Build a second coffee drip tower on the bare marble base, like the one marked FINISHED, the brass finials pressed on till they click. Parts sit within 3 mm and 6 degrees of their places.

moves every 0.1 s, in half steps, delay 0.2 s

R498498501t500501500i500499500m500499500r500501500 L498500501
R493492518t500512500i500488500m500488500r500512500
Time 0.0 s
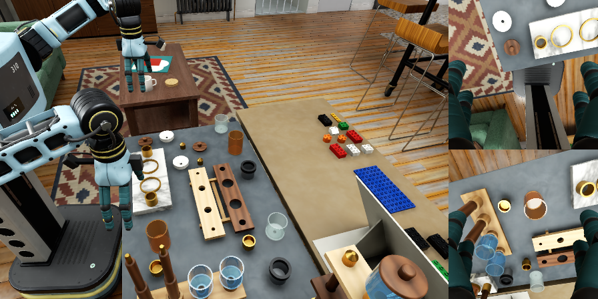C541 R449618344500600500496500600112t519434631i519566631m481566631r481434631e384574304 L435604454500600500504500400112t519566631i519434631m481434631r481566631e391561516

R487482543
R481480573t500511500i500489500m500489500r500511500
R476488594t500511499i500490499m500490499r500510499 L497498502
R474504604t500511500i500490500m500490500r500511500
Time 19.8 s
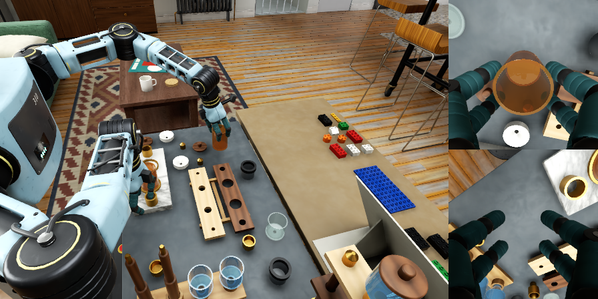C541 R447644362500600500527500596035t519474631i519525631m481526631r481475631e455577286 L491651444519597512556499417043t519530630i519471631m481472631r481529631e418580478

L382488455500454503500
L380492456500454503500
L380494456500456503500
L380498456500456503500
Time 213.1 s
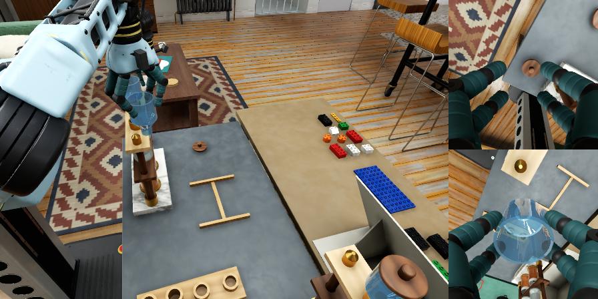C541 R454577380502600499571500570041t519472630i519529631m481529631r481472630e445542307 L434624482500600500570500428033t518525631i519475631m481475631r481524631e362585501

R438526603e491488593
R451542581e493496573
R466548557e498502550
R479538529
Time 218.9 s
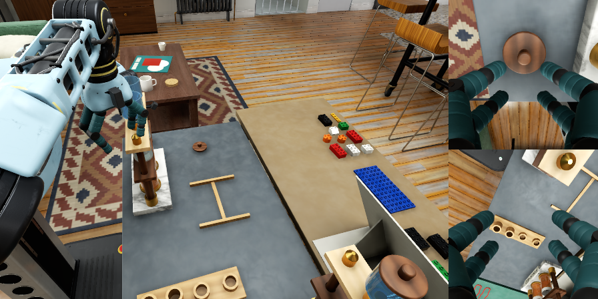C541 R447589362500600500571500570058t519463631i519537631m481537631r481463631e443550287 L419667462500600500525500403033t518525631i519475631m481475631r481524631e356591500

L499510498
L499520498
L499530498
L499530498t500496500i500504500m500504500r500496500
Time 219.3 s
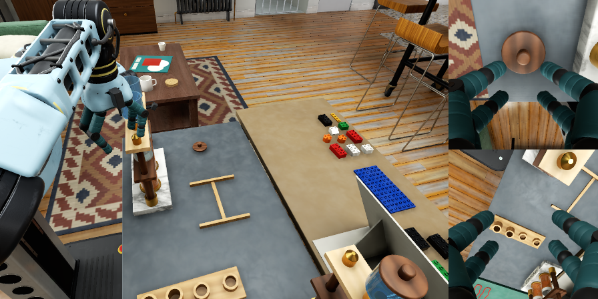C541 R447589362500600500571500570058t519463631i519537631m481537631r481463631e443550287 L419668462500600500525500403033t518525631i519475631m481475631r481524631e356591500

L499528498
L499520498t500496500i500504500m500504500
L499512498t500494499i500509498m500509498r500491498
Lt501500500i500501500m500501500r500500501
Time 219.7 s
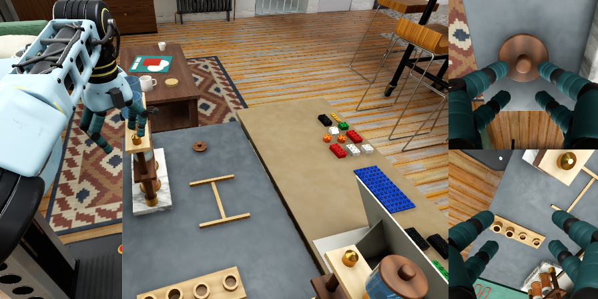C541 R447589362500600500571500570058t519463631i519537631m481537631r481463631e443550287 L419673462500600500525500403026t518521631i519478631m481479631r481521631e359592500

Lt500494498i500510497m500510497r500490497
Lt500497501i500502501m500502501r500498501
Li500502501m500502501r500497501
Lt500503501i500496502m500501502r500499502
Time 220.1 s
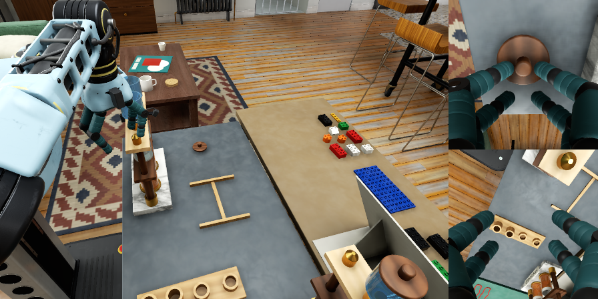C541 R447589362500600500571500570058t519463631i519537631m481537631r481463631e443550287 L419674462500600500525500403015t518516630i519485630m481486630r481514630e359592500

Lt500496498i500506498m500505498r500494498
Lt500483493i500524489m500523489r500477489
Lt500474487i500537478m500534478r500466477
Lt500476487i500536477m500529480r500471479
Lt500478489i500533479m500525484r500475483
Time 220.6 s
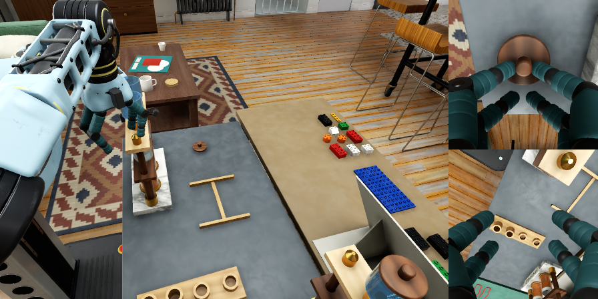C541 R447589362500600500571500570058t519463631i519537631m481537631r481463631e443550287 L419674462500600500525500403011t518513630i519487630m481494627r481505627e359592500

Lt500480491i500531482m500522486r500478486
Lt500481491i500530483m500521487r500479487
Lt500482492i500528484m500520488r500480488
Lt500483492i500527485m500519489r500481489
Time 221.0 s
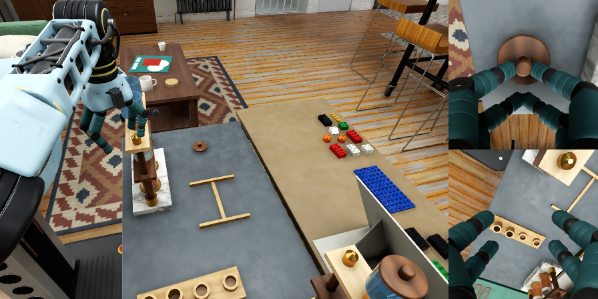C541 R447589362500600500571500570058t519463631i519537631m481537631r481463631e443550287 L419674462500600500525500403010t518513630i519487630m481495627r481505627e359592500

L499492498t500484493i500526486m500518490r500482489
L503462500i500526487m500517491r500483490
L508426504502502499500i500525487
L519398511502504499500
L529384518500506500500t501485494m500516491r500484491
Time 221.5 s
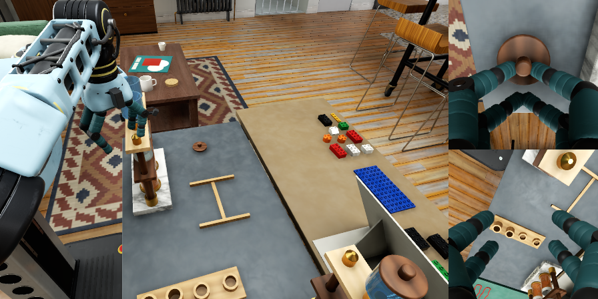C541 R447589362500600500571500570058t519463631i519537631m481537631r481463631e443550287 L419671462500600500525500403011t518513630i519486630m481494628r481505628e357591500

L538378524500508503500i500524488
L544374524m500515491r500485491
L544374521501506502500
L542372515500506500500t500486494i500523489m500514492r500486492
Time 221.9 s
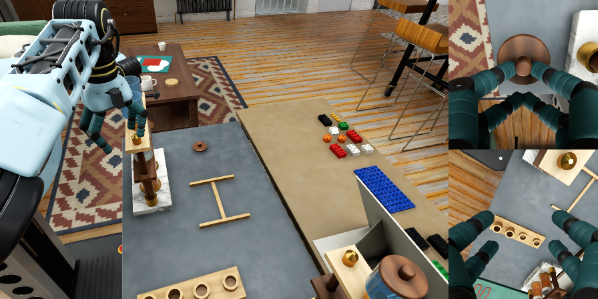C541 R447589362500600500571500570058t519463631i519537631m481537631r481463631e443550287 L426648466500600500521500402011t519513630i519486630m481494628r481505628e357589500

Re499500498 L536370508500508500500i500522489e547466502
L530368497500508500500m500513493r500486493
L525366486t500487495r500487493
L518368474501506502500
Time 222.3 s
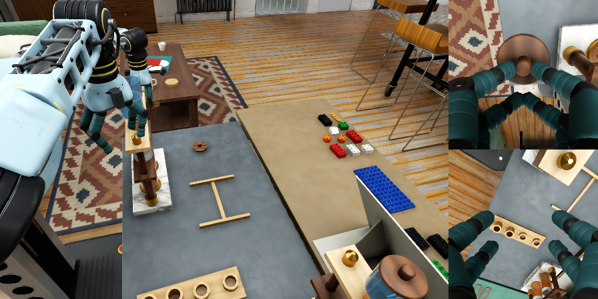C541 R447589362501600500571500570058t519463631i519537631m481537631r481463631e443550287 L432626468500600500517500401011t519513630i519486630m481494628r481505628e364584501

L512370460501506502500
L507374450501508502500e558440483
L500378437500508500500
L494384426500506500500i500521490
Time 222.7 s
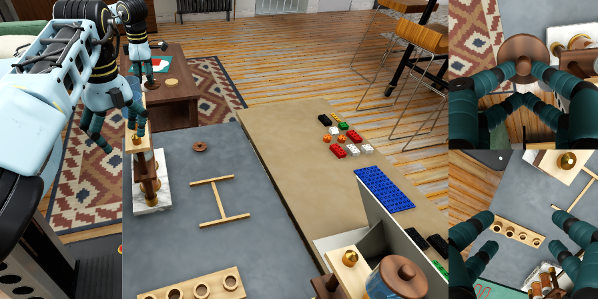C541 R447589362500600500571500570058t519463631i519537631m481537631r481463631e443550287 L435606464500600500514500401011t519514630i519486630m481495628r481505628e374576499

L489390417500506500500
L488398409500506500500e545418457
L486408400500506500500e532406450
L484420391498506501500e529408442
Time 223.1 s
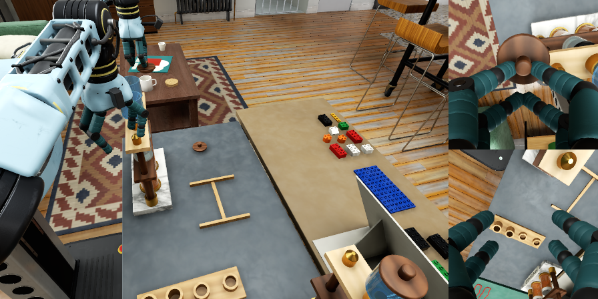C541 R447589362500600500571500570058t519463631i519537631m481537631r481463631e443550287 L434584450500600500509500400011t519513630i519486630m481495628r481505628e383564494

L481446383498506501500e533426442
L483476382498506501500i501521490m500512494r500487493e537444446
L486516407i501521490
L490544442i501521490
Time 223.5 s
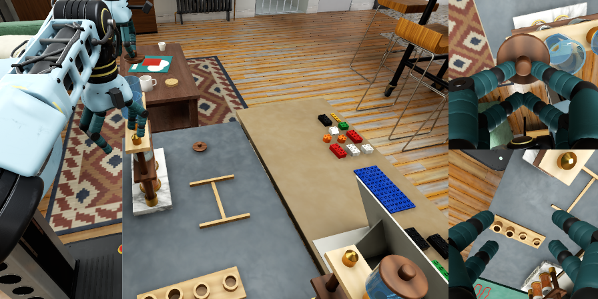C541 R447589361500600500571500570058t519463631i519537631m481537631r481463631e443550287 L432574430500600501505501400011t519513630i519486630m481494628r481505628e388550484

L494542472498502501500i501521491
Li501521491
hold
Lt499488495i501521490r500488494
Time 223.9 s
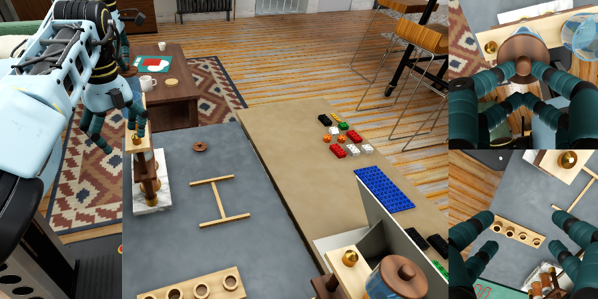C541 R447589361500600500571500570058t519463631i519537631m481537631r481463631e443550287 L431579423499600501504501400011t519513630i519486630m481494628r481505628e391549483

L497500500i501520490m500511494
Li501520490r500489494
L497504500i501520490
L499508498501500502500i501520491
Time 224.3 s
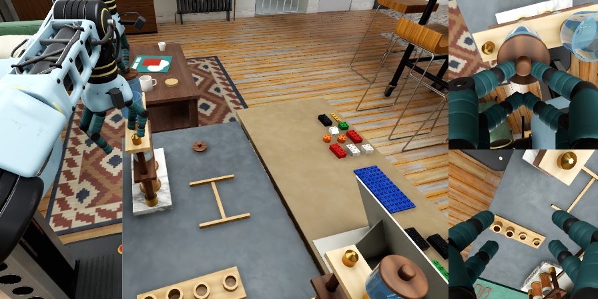C541 R447589361500600500571500570058t519463631i519537631m481537631r481463631e443550287 L431580423499600500504500400011t518513630i519486631m481494628r481505628e391549483

L499512498
L499514498
L497514500
L497512500
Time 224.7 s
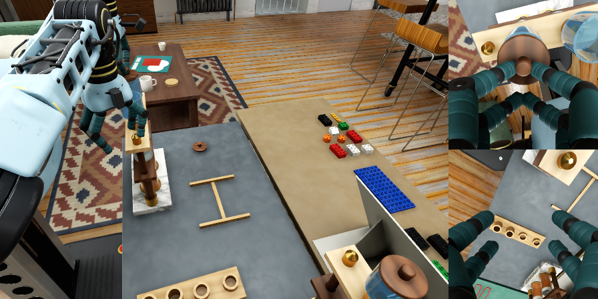C541 R447589361500600500571500570058t519463631i519537631m481537631r481463631e443550287 L431582423498600501504501400011t518513630i519486631m481494628r481505628e392550483

L497512500
L497510500
hold
L499502498
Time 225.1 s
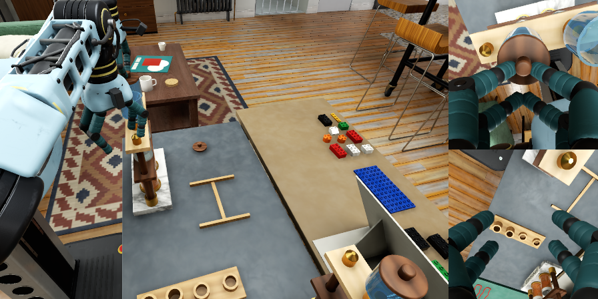C541 R447589361500600500571500570058t519463631i519537631m481537631r481463631e443550287 L431584423498600501504501400011t518513630i519486631m481494628r481505628e392551484

hold
hold
Lt500494498i500510496m500505497r500494497
Lt499500500i500500501m500499500r500499500
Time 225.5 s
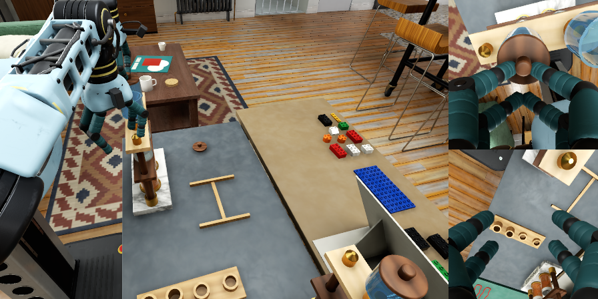C541 R447589361500600500571500570058t519463631i519537631m481537631r481463631e443550287 L431584423498600501504501400011t518514630i519486631m481494628r481505628e392551484

Lt500502500i500498500m500498500r500502500
Lt500504500i500496500m500497500r500504500
Lt501506500i500495499m500492501r500510501
Lt501506501i500495500m500490502r500511502
Lt501503500i500497500m500491502r500510502
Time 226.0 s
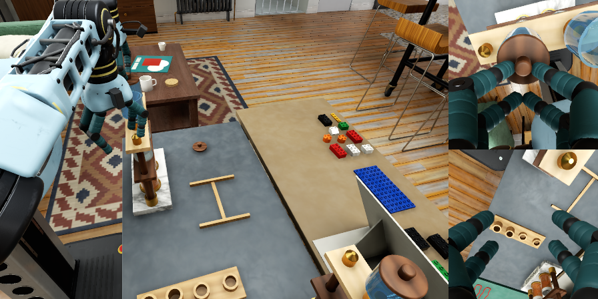C541 R447589361500600500571500570058t519463631i519537631m481537631r481463631e443550287 L431584423498600501504501400020t518518630i519482631m481490628r481510628e392551484

Lm500493502r500507502
L497498500
Lt500500501
L497496500
